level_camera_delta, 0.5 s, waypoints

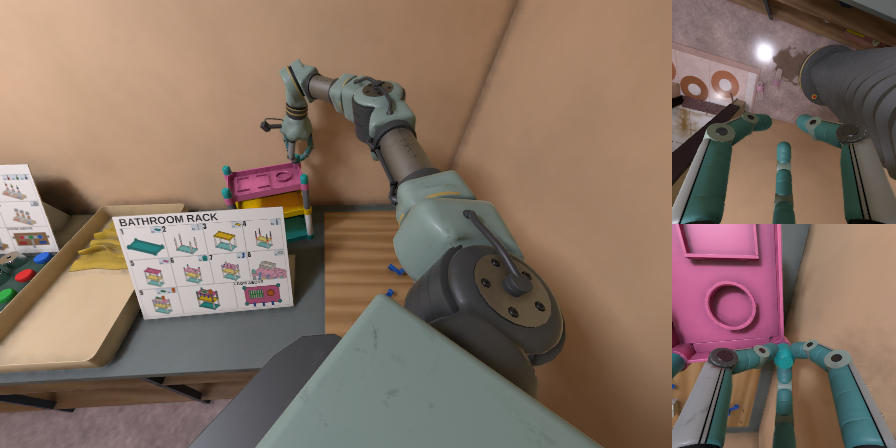R -131 407 706, -14 98 14, 23 -10 97, 16, tips 0 -16 144, 13 8 146, -14 9 145. L -419 315 -149, 0 100 0, 65 0 76, 34, tips 0 25 146, 21 -12 147, -21 -13 147. Base. Head -49 46. Camera 675, 0 72 70, 100 0 0

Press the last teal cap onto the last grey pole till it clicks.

R502521501500500500521t500533476i459476456m540475458 L499500500500500500500t500500500i500500500m500500500 B500500500 E500500
